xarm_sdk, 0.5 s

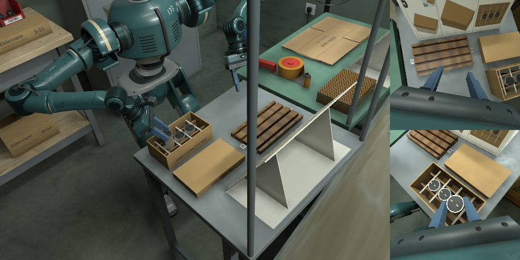R 390 -209 109, 34 48 -81, 82 -57 1, 38. L 455 119 160, 46 -18 -87, -36 -93 0, 56. Base. Camera 1148 -584 890, -61 40 -69, 63 77 -11
right.set_servo_cartesian([389.8, -209.4, 108.9, 179.3, -36.3, 55.8])
right.set_gripper_position(297)
left.set_servo_cartesian([454.6, 118.5, 159.8, -179.9, -29.5, -21.3])
left.set_gripper_position(436)
base.move(0.0, 0.0, 0.0)

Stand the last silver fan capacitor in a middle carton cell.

right.set_servo_cartesian([390.2, -209.5, 73.6, 179.3, -36.3, 55.8])
right.set_gripper_position(220)
left.set_servo_cartesian([454.4, 118.3, 160.0, -179.9, -29.5, -21.3])
base.move(0.2, -0.1, 0.0)
